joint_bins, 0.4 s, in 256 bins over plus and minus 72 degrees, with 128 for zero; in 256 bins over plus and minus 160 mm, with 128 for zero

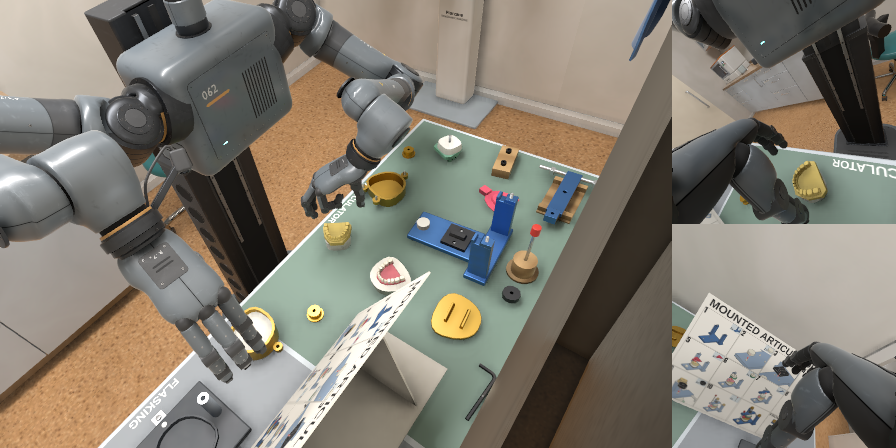R joints 44 131 -39 114 -67 53 -158, 469 -379 309, -1 0 -100, 98 -17 -1, 96, tips 17 -13 122, 29 106 123, 6 107 125, -18 107 121. L joints 40 32 -39 125 95 -98 -50, 346 -18 113, -2 -2 -100, 74 68 -3, 80, tips 17 1 124, 28 -95 125, 6 -96 125, -13 -40 67. Torso joints 661. Base. Camera 789 -472 766, -47 47 -75, 80 59 -14

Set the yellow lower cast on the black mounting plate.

128 128 128 128 128 128 128 255 128 128 128 128 128 128 128 128 128 128 128 128 132 129 117 124 130 131 115 212 128 128 128 128 128 128 128 128 128 128 128 128 128 128 128 128
